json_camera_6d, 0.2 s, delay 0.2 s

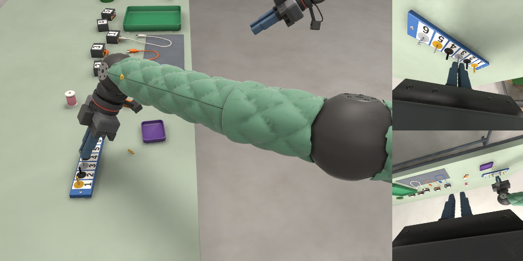R 162 -279 1091, -81 47 36, 3 63 -77, 13. L -256 48 935, -45 81 38, 43 57 -70, 4. Camera 686, 0 -77 -64
{"right": {"position": [0.162, -0.279, 1.091], "rotation": [0.592, 0.612, 0.525, 0.032, 0.633, -0.773], "gripper": 0.013}, "left": {"position": [-0.256, 0.048, 0.935], "rotation": [0.780, 0.147, 0.608, 0.434, 0.573, -0.695], "gripper": 0.004}}

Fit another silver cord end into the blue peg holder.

{"right": {"position": [0.162, -0.279, 1.091], "rotation": [0.591, 0.612, 0.526, 0.032, 0.634, -0.773], "gripper": 0.013}, "left": {"position": [-0.256, 0.052, 0.938], "rotation": [0.781, 0.147, 0.607, 0.433, 0.573, -0.696], "gripper": 0.000}}
